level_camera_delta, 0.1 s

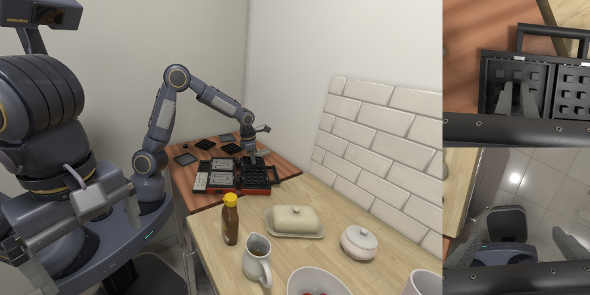R -181 269 185, 0 100 0, -57 0 -82, 110. L 154 502 795, 24 97 -1, -4 0 -100, 11. Base. Camera 568, 0 48 88, 100 0 0

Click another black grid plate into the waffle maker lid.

R500500500500500500500 L500508499500500500489 B500500500
